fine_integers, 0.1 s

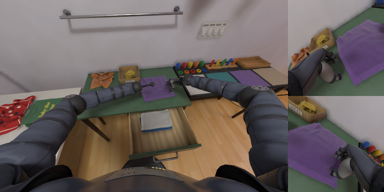R 684 -217 851, 2 15 -99, 97 22 5, 41, tips 15 19 125, 21 75 126, 4 75 125, -12 76 121, -28 78 110. L 630 27 857, 7 -12 -99, -98 -20 -4, 42, tips 15 -19 125, 21 -75 126, 4 -76 125, -12 -76 121, -27 -78 109. Base. Head 0 52. Camera 125 0 1457, 62 0 -79, 0 -100 0
68426,-21733,85091,-19051,-23870,-1943,4147,1460,1855,12460,2100,7477,12574,391,7527,12527,-1232,7624,12147,-2773,7780,10963,63006,2732,85712,23818,-19586,2027,4169,1481,-1860,12455,2054,-7489,12582,425,-7568,12495,-1209,-7633,12129,-2742,-7806,10925,0,0,0,-7,9075

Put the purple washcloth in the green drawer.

69879,-22396,84302,-19058,-23870,-1854,4195,1472,1820,12464,2097,7497,12577,389,7518,12531,-1234,7605,12144,-2765,7764,10963,64631,147,84536,23895,-19479,2132,4162,1493,-1828,12459,2051,-7507,12584,428,-7573,12491,-1212,-7673,12125,-2736,-7790,10926,5,-1,1,12,9067
